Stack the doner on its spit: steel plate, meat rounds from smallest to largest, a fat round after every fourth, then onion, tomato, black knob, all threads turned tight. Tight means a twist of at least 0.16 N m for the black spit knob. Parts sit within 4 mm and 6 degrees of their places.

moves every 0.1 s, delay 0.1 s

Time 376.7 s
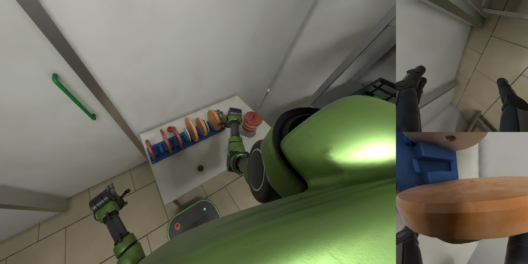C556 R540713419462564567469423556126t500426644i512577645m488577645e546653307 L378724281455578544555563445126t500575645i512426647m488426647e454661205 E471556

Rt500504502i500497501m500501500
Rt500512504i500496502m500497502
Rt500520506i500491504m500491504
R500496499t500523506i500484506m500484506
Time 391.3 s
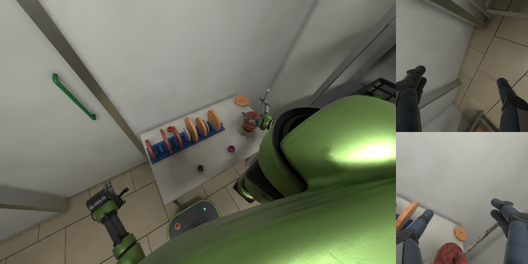C556 R575646387461501592563428527107t500437646i512561647m488561647e553660280 L376718282453575546553566447126t500575645i512426647m488426647e454661205 E471556

R464522492501489478500 L499489501502500501500
R464522492500488478500 L499489500
R465522492500488478500 L499488501502500502500
R465521491500487479500 L498488501
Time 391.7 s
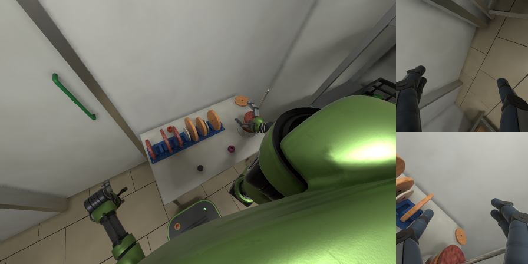C556 R563654385451511587539414533107t500437646i512561647m488561647e549661277 L376714282452574547552567448126t500575645i512426647m488426647e455661204 E471556

R466521490500487479500 L498488501
R466521489499487479500 L498488501501500501500
R467521489499487479500 L498488501502500501500
R467520488499487479500 L498488501502500502500
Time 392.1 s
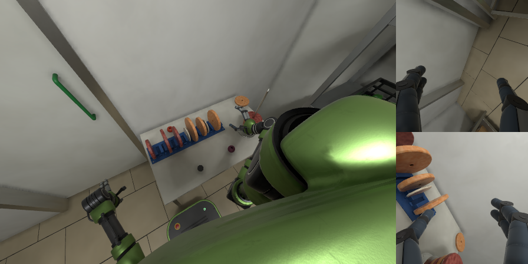C556 R550662381442526578509408537107t500437646i512561647m488561647e545661274 L375710283451572548551569449126t500575645i512426647m488426647e455661204 E471556

R469520487499486480500 L498487500
R470520486499486480500 L499487500502500502500
R471520485499486480500 L499487501
R472519484499486480500 L499488501502500501500
